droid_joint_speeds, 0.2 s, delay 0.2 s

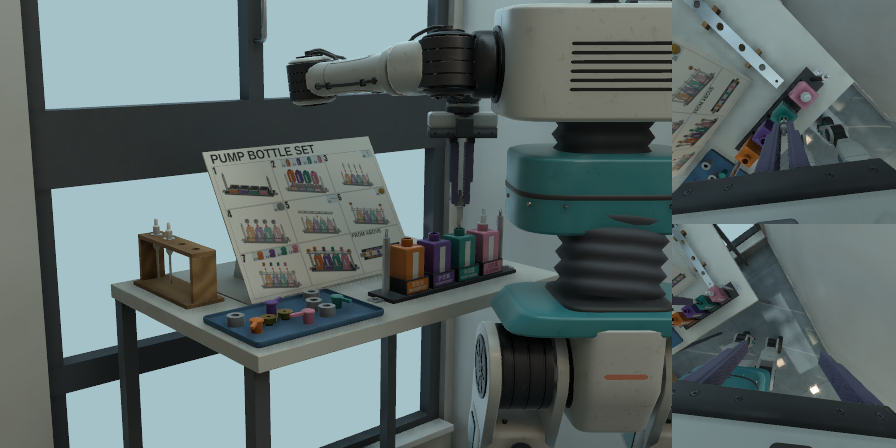R joints 150 47 -110 114 -44 98 -117, 315 -199 421, 0 0 -100, 0 -100 0, 128. L joints 81 47 -81 124 -94 96 75, 364 169 168, 0 0 -100, -2 -100 0, 11. Torso joints 388. Base. Camera -1287 416 465, 98 0 -21, 0 -100 0

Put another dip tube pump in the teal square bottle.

[0.00, 0.00, 0.00, 0.00, 0.00, 0.00, 0.00, 0.00, -0.10, 0.00, -0.06, -0.01, -0.13, -0.08, -0.01, 1.00, 0.000, 0.000, 0.000, 0.00]
